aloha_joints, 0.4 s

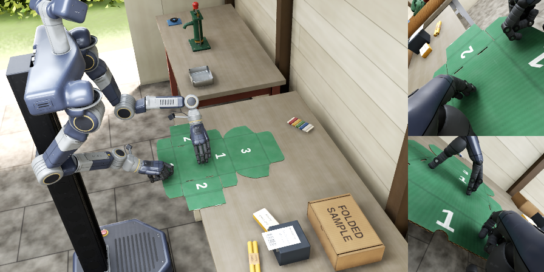R joints 13 -39 -38 91 -99 -34 94, 294 -52 -8, 33 -5 -94, 93 -14 34, 28, tips 16 17 107, 16 77 108, 6 44 74, -10 40 66, -21 39 60. L joints 1 25 -15 62 43 -80 -84, 466 39 16, 1 -1 -100, 2 100 -1, 96, tips 15 12 123, 21 -104 125, 5 -106 125, -13 -107 122, -28 -104 102. Torso joints 661. Base. Camera 256 -1456 1314, 13 77 -62, 97 -22 -8
[0.021, 0.433, -0.260, 1.086, 0.756, -1.398, -1.464, 1.00, 0.015, 0.012, 0.123, 0.021, -0.104, 0.125, 0.005, -0.106, 0.125, -0.013, -0.107, 0.122, -0.028, -0.104, 0.102, 0.232, -0.679, -0.662, 1.585, -1.722, -0.591, 1.638, 0.29, 0.016, 0.017, 0.107, 0.016, 0.077, 0.108, 0.006, 0.044, 0.074, -0.010, 0.040, 0.066, -0.021, 0.039, 0.060, 0.661, 0.000, 0.000, 0.000]

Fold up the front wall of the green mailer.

[0.009, 0.439, -0.271, 1.066, 0.725, -1.386, -1.440, 1.00, 0.015, 0.012, 0.123, 0.021, -0.106, 0.124, 0.002, -0.109, 0.127, -0.013, -0.107, 0.122, -0.028, -0.104, 0.102, 0.262, -0.664, -0.679, 1.580, -1.699, -0.587, 1.607, 0.29, 0.016, 0.017, 0.107, 0.016, 0.077, 0.108, 0.006, 0.044, 0.074, -0.010, 0.040, 0.065, -0.021, 0.039, 0.060, 0.660, 0.000, 0.000, 0.000]
